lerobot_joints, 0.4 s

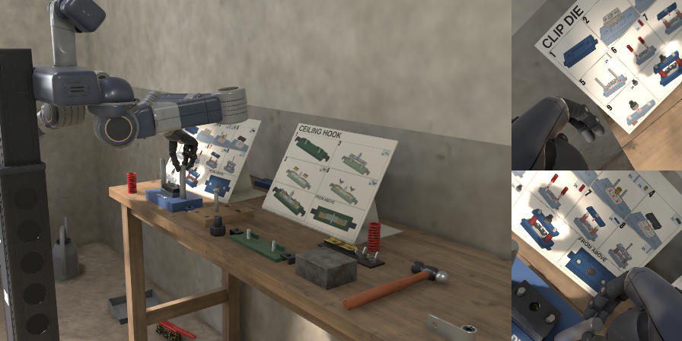R joints 13 98 -89 117 60 -90 95, 385 22 135, 0 -1 -100, 98 17 0, 12, tips 15 31 124, 24 57 125, 6 59 125, -10 43 56, -22 42 51. L joints 96 74 -60 113 82 -87 4, 388 398 185, 0 0 -100, -99 11 0, 45, tips 15 -17 124, 24 -77 125, 7 -77 125, -10 -41 66, -21 -39 60. Torso joints 520. Base. Camera -437 -1570 526, 56 80 -22, 82 -57 0
{"right_j1.pos": 13.3, "right_j2.pos": 97.9, "right_j3.pos": -89.4, "right_j4.pos": 117.5, "right_j5.pos": 60.2, "right_j6.pos": -90.2, "right_j7.pos": 94.9, "right_grip.pos": 13, "right_thumb_x.pos": 14.9, "right_thumb_y.pos": 30.8, "right_thumb_z.pos": 124.0, "right_index_x.pos": 24.0, "right_index_y.pos": 56.7, "right_index_z.pos": 125.5, "right_middle_x.pos": 6.2, "right_middle_y.pos": 59.3, "right_middle_z.pos": 125.0, "right_ring_x.pos": -10.2, "right_ring_y.pos": 42.6, "right_ring_z.pos": 55.8, "right_little_x.pos": -22.0, "right_little_y.pos": 42.2, "right_little_z.pos": 50.5, "left_j1.pos": 95.6, "left_j2.pos": 73.6, "left_j3.pos": -59.9, "left_j4.pos": 112.7, "left_j5.pos": 81.9, "left_j6.pos": -86.6, "left_j7.pos": 4.0, "left_grip.pos": 47, "left_thumb_x.pos": 14.6, "left_thumb_y.pos": -17.1, "left_thumb_z.pos": 123.8, "left_index_x.pos": 23.6, "left_index_y.pos": -77.1, "left_index_z.pos": 125.4, "left_middle_x.pos": 6.7, "left_middle_y.pos": -77.1, "left_middle_z.pos": 125.0, "left_ring_x.pos": -9.7, "left_ring_y.pos": -40.5, "left_ring_z.pos": 65.7, "left_little_x.pos": -21.5, "left_little_y.pos": -39.1, "left_little_z.pos": 59.6, "t1.pos": 520.4, "forward.pos": 0.0, "left.pos": 0.0, "turn_left.pos": 0.0}

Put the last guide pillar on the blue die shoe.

{"right_j1.pos": 14.1, "right_j2.pos": 98.7, "right_j3.pos": -87.8, "right_j4.pos": 117.7, "right_j5.pos": 61.7, "right_j6.pos": -90.8, "right_j7.pos": 94.0, "right_grip.pos": 27, "right_thumb_x.pos": 14.6, "right_thumb_y.pos": 22.8, "right_thumb_z.pos": 124.2, "right_index_x.pos": 23.5, "right_index_y.pos": 66.5, "right_index_z.pos": 125.5, "right_middle_x.pos": 7.2, "right_middle_y.pos": 68.1, "right_middle_z.pos": 125.1, "right_ring_x.pos": -10.7, "right_ring_y.pos": 42.1, "right_ring_z.pos": 56.3, "right_little_x.pos": -21.8, "right_little_y.pos": 41.2, "right_little_z.pos": 52.0, "left_j1.pos": 98.1, "left_j2.pos": 66.0, "left_j3.pos": -61.9, "left_j4.pos": 117.1, "left_j5.pos": 86.5, "left_j6.pos": -88.4, "left_j7.pos": -11.4, "left_grip.pos": 49, "left_thumb_x.pos": 14.7, "left_thumb_y.pos": -16.1, "left_thumb_z.pos": 123.8, "left_index_x.pos": 23.6, "left_index_y.pos": -77.6, "left_index_z.pos": 125.4, "left_middle_x.pos": 6.6, "left_middle_y.pos": -77.6, "left_middle_z.pos": 125.0, "left_ring_x.pos": -9.7, "left_ring_y.pos": -40.4, "left_ring_z.pos": 64.9, "left_little_x.pos": -21.2, "left_little_y.pos": -39.0, "left_little_z.pos": 59.0, "t1.pos": 521.2, "forward.pos": -0.2, "left.pos": -0.1, "turn_left.pos": 0.0}
